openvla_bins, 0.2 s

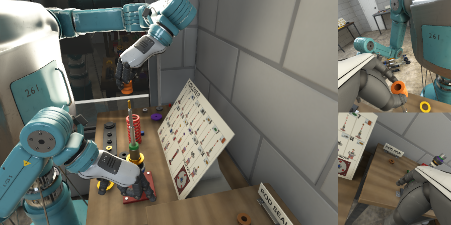R -94 183 491, 2 78 62, 99 8 -14, 72, tips 15 -12 123, 16 105 124, 6 44 74. L -113 -79 586, -34 67 66, 55 -43 72, 13, tips 15 -27 124, 16 -65 125, 6 -45 63. Base. Camera 1329, 0 -86 -51

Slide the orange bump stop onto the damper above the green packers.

128 128 128 128 128 128 190 128 128 128 128 128 128 128 128 128 130 138 125 128 126 127 0 128 128 128 128 128 128 128 128 128 128 128 128
